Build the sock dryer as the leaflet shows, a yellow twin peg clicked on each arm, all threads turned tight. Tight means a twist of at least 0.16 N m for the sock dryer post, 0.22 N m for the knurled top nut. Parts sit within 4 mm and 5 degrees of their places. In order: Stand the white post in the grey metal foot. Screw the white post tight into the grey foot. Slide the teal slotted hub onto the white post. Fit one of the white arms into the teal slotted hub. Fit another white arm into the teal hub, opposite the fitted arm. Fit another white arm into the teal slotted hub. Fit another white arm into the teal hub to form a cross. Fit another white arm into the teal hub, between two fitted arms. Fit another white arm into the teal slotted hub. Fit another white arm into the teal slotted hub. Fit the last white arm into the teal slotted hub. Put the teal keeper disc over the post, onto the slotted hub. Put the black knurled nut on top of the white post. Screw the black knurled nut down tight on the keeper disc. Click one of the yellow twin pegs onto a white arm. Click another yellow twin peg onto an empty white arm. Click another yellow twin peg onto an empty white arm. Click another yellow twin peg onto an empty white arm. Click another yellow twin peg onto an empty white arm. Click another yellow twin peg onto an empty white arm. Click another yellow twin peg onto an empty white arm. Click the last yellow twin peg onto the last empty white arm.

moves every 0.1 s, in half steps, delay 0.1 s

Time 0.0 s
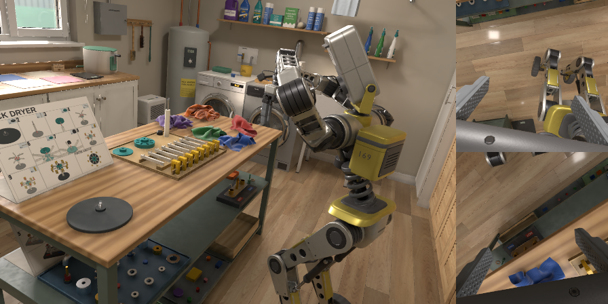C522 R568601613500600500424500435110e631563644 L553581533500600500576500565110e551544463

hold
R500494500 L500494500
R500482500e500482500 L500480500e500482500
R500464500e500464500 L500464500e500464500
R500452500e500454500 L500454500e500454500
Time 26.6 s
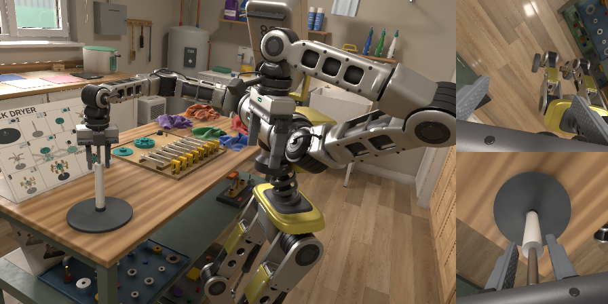C522 R416616475500600500585500553038e451559538 L526565407500600500471500596110e590527377

R500502500500392500500
R500500500500392500500
R500500500500392500500
R500500500500392500500
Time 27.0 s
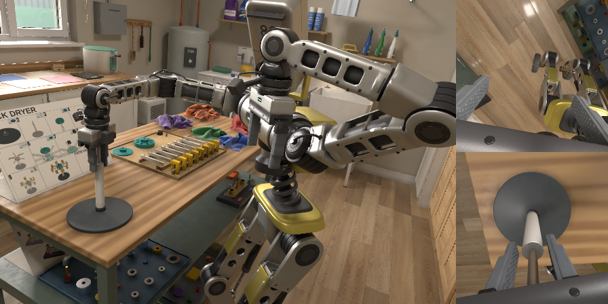C522 R416616475500600500511500599038e451561538 L526565407500600500471500596110e590527377

R500500500500390500500
R500500500498390500500
R500500500498392500500
R500500500500392500500
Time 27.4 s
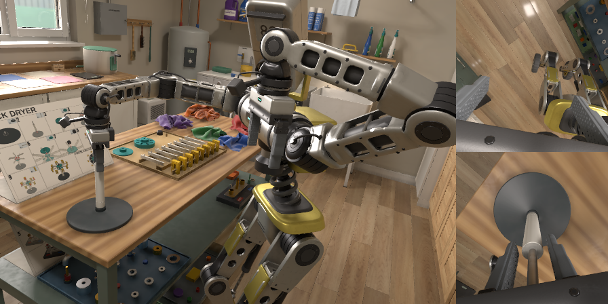C522 R416616475500600500435500576038e451562538 L526565407500600500471500596110e590527377

R500500500500392500500
R500500500500392500500
R500500500500392500500
R500500500500392500500
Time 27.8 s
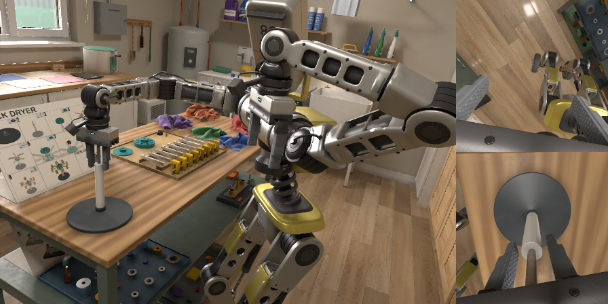C522 R416616475500600500401500516038e451563538 L526565407500600500471500596110e590527377

R500500500498392500500
R500500500498392500500e500498502
R500500500500392500500
R500500500500392502500
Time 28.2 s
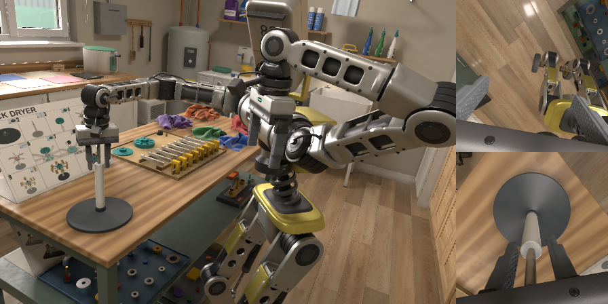C522 R416616475500600500420500440038e451563538 L526565407500600500471500596110e590527377

R500502500500392500500
R500500500500392500500
R500500498500390500500
R500500500500390500500
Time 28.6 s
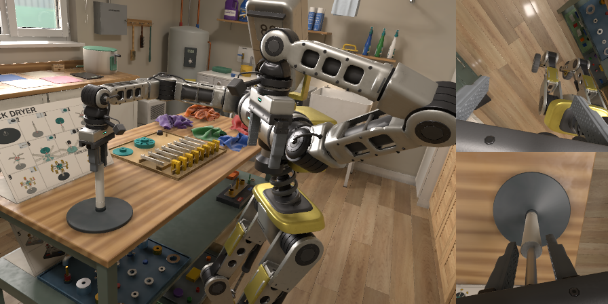C522 R416616475500600500498500400038e451564538 L526565407500600500471500596110e590527377

R500500500500392500500
R500500500500400500500
R500500500500436500500
hold
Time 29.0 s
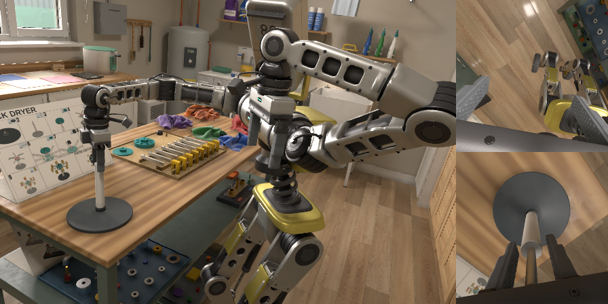C522 R416616475500600500562500422038e451564538 L526565407500600500471500596110e590527377

hold
hold
R500500500500500500462
hold
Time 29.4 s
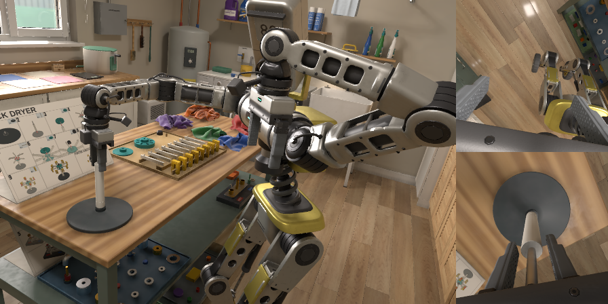C522 R416616475500600500570500429038e451564538 L526565407500600500471500596110e590527377

hold
hold
R500500500500524500500
R500500500500568500500
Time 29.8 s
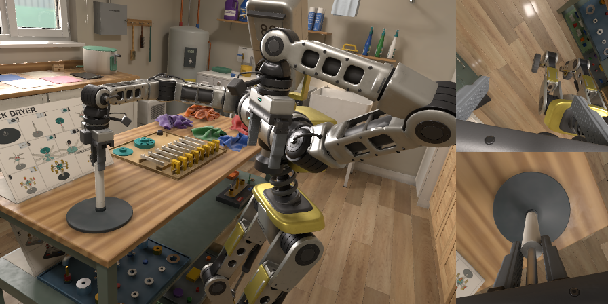C522 R416616475500600500569500427025e451564538 L526565407500600500471500596110e590527377

R500500500500598500500
R500500500500606500500
R500500500500608500500e500494500
R500500500500608500500
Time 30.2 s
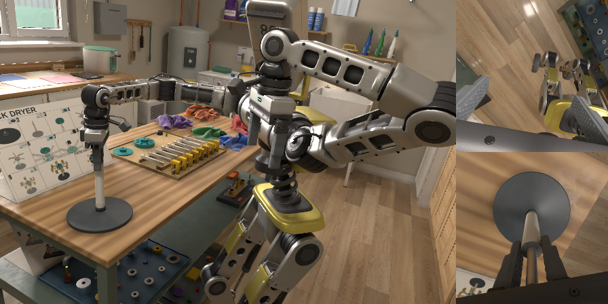C522 R416617475500600500495500400025e451564538 L526565407500600500471500596110e590527377

R500500498500608500500
R500500498500608500500
R500500498500610500500
R500500498500610498500
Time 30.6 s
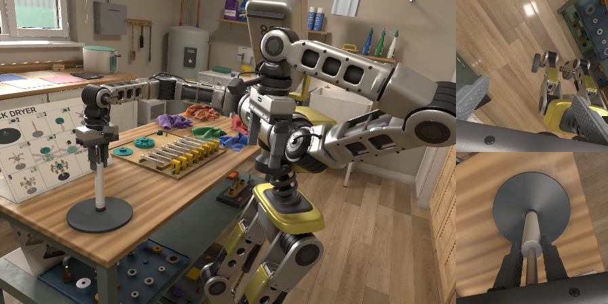C522 R416617476500600500424500435025e451563539 L526565407500600500471500596110e590527377

R500500498500608498500
R500500498500608498500
R500500498500608500500e500490498
R499500496500608500500
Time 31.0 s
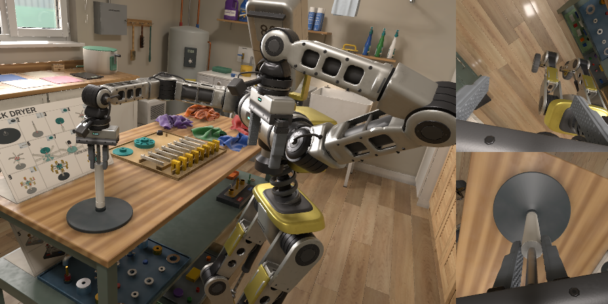C522 R416617476500600500400500510025e451562539 L526565407500600500471500596110e590527377

R499500496500608498500
R498500498500610500500
R498500498500610500500
R498500498500608500500
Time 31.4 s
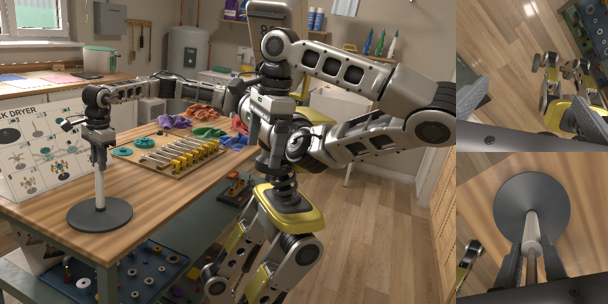C522 R416617476500600500438500579025e451562538 L526565407500600500471500596110e590527377

R498500498500608500500
R496500497500608500500
R496500497500608500500
R496500499500610500500
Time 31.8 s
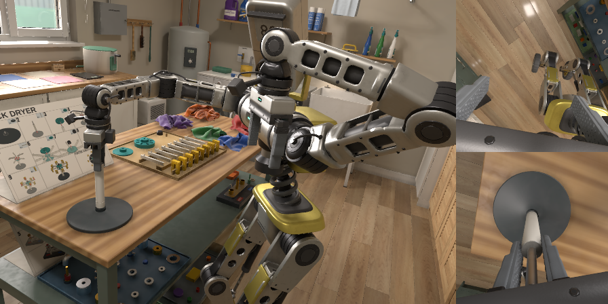C522 R416617475500600500504500600025e451561538 L526565407500600500471500596110e590527377

R496500499500610500500
R498500500500608500500
R498500500500608500500e500492498
R498500500500610500500
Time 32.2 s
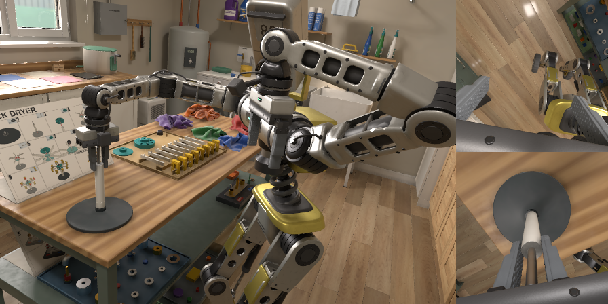C522 R416617475500600500581500558025e451560538 L526565407500600500471500596110e590527377

R498500500500610500500
R498500500500608500500
R498500500500584500500
R500500500500542500500
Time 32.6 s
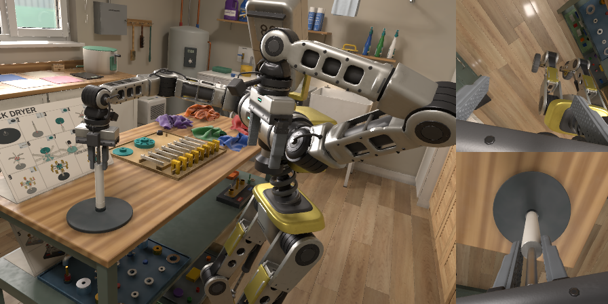C522 R416617475500600500600500493025e451559538 L526565407500600500471500596110e590527377

hold
hold
R500500500500500500513
hold
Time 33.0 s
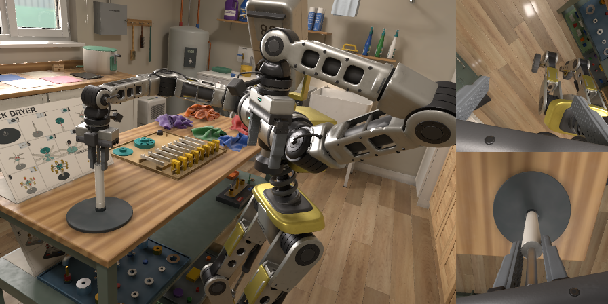C522 R416617475500600500599500483025e451559538 L526565407500600500471500596110e590527377

hold
hold
R500500500500492500500
R500500500500454500500
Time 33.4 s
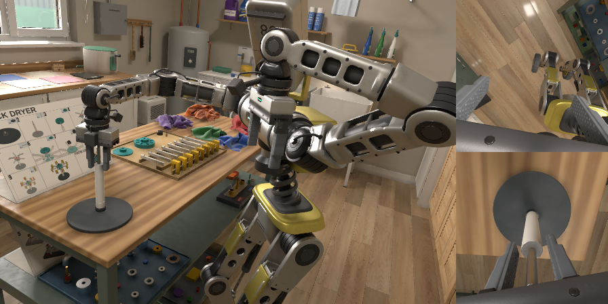C522 R416617475500600500599500485038e451559538 L526565407500600500471500596110e590527377

R500500502500414500500
R500500502500396500500
R500500500500392500500
R500500498500392500500
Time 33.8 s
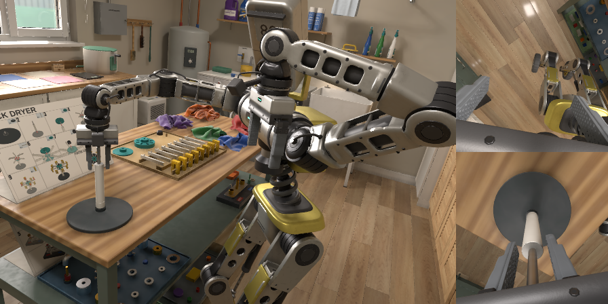C522 R416617475500600500590500544038e451560538 L526565407500600500471500596110e590527377

R500500500500392500500
R500500500500392500500
R500500500500392500500
R500500500500392500500
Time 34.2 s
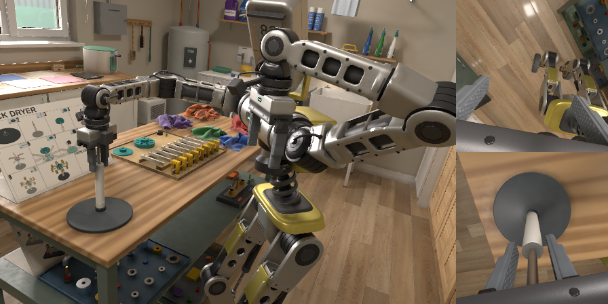C522 R416617475500600500521500598038e451561538 L526565407500600500471500596110e590527377

R500500500500392500500e502496502
R500500500500392500500
R500500498498390500500
R500500500498390500500
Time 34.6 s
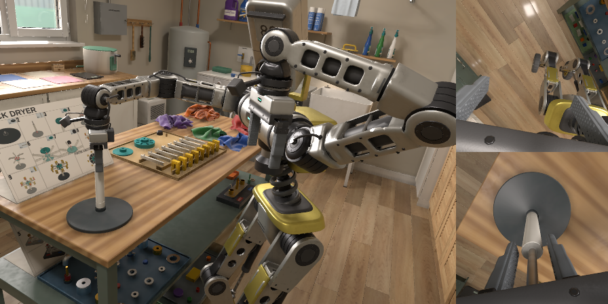C522 R416617475500600500443500582038e451561538 L526565407500600500471500596110e590527377

R500500502500392500500
R500500500500392500500
R500500498500392500500
R500500500500392500500
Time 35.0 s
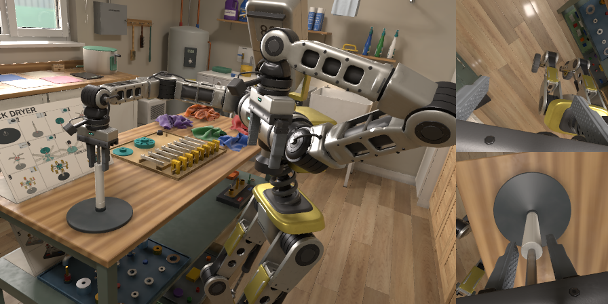C522 R416617475501600500403501526038e451562538 L526565407500600500471500596110e590527377

R500500500500392500500
R500500500498392500500
R500500500498392500500
R500500500500392500500
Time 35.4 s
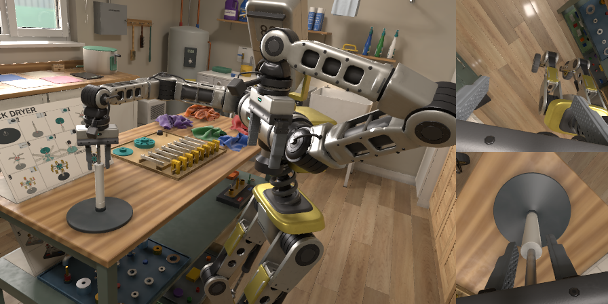C522 R416617475500600500420500440038e451563538 L526565407500600500471500596110e590527377

R500500500500392500500
R500500500500392500500
R500500500500392500500
R500500500500392500500
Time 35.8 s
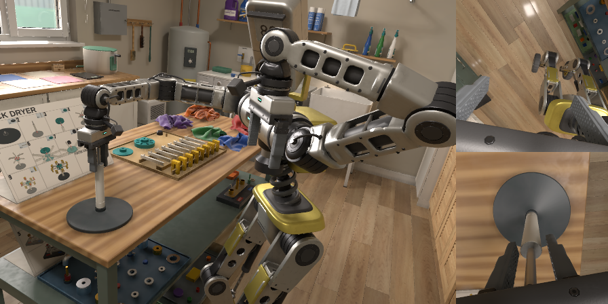C522 R416617475500600500478500402038e451564538 L526565407500600500471500596110e590527377

R500500500500392500500
R500500500500390500500
R500500500498398500500
R500500500498436500500
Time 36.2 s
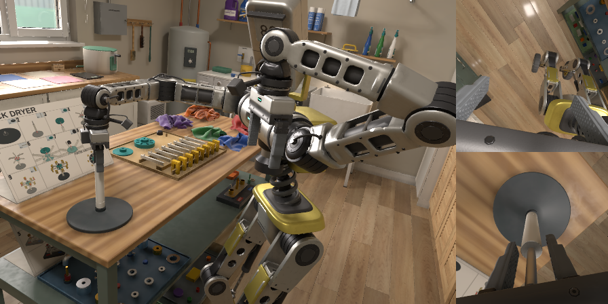C522 R416617475500600500555500417038e451564538 L526565407500600500471500596110e590527377

hold
hold
hold
R500500500500500500462
hold
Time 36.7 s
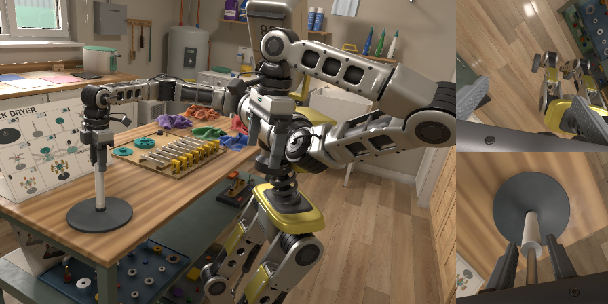C522 R416617475500600500570499428038e451565538 L526565407500600500471500596110e590527377

hold
hold
R500500500502524500500e502490500
R500500500502568500500
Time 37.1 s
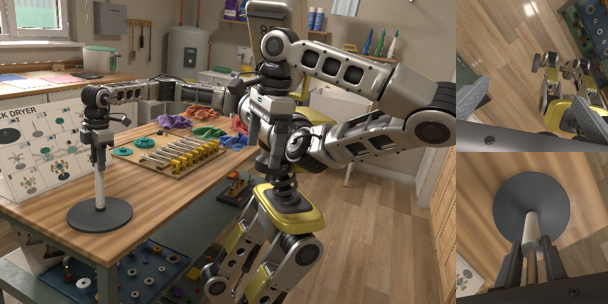C522 R416617475500600500565499424025e451564538 L526565407500600500471500596110e590527377

R500500500500598500500
R500500500500606500500
R500500500500608500500
R500500500500608500500
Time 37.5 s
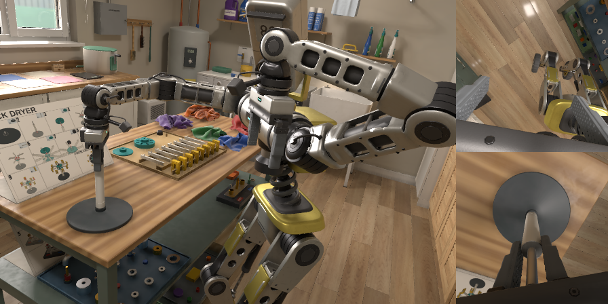C522 R416617475500600500495500400025e451563538 L526565407500600500471500596110e590527377

R500500498500608500500
R500500498500608500500
R500500498500608498500
R500500498500610498500
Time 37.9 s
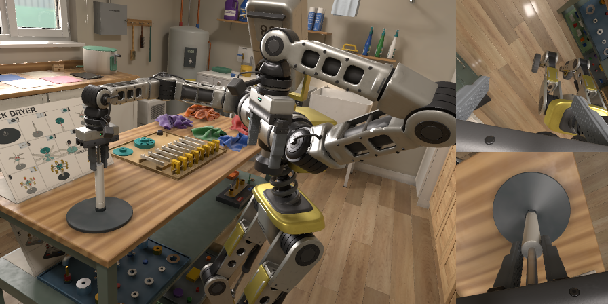C522 R416617475500600500424500435025e451563538 L526565407500600500471500596110e590527377

R500500498500610498500
R500500498500608500500
R500500498500608500500
R498500498500608498500
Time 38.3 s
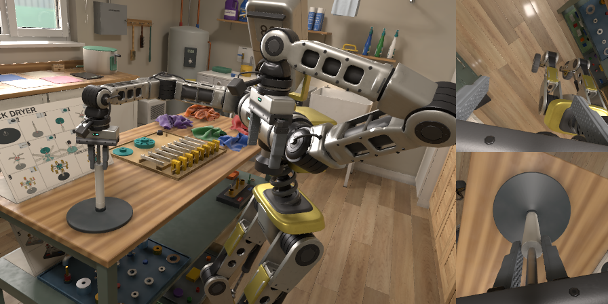C522 R416617476500600500400500500025e451563539 L526565407500600500471500596110e590527377

R498500498500608498500
R498500498500608500500e499490494
R498500498500608500500
R498500498500610500500
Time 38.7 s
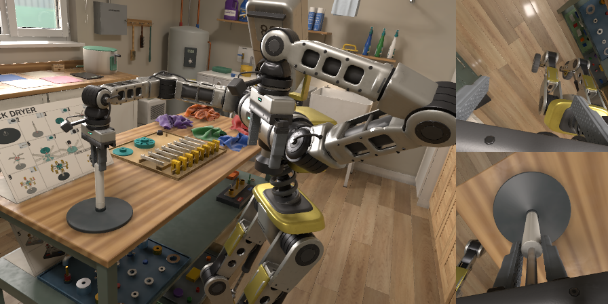C522 R416617475500600500438500578025e451562538 L526565407500600500471500596110e590527377

R498500498500610500500
R498500498500608500500
R498500498500608500500
R498500500500608500500
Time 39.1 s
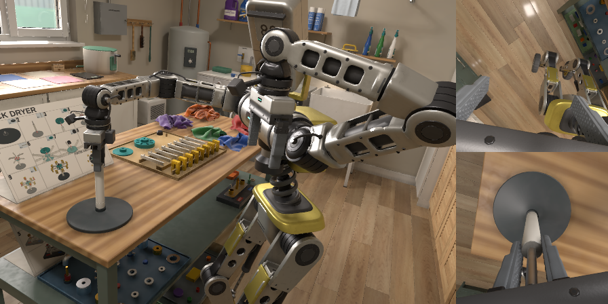C522 R416617475500600500514500599025e451561538 L526565407500600500471500596110e590527377

R498500500500608500500
R498500500500610500500
R498500500500610500500
R498500500500608500500
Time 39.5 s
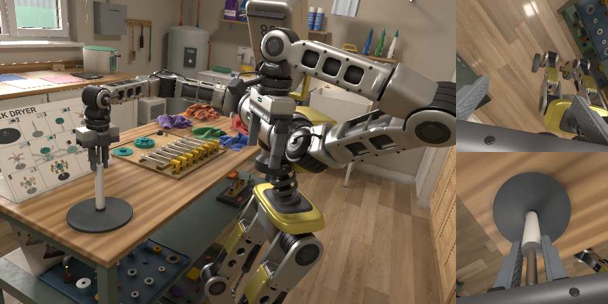C522 R416617475500600500575500566025e451561538 L526565407500600500471500596110e590527377

R498500500500608500500e501490496
R498500500500608500500
R498500500500584500500
R500500500500542500500
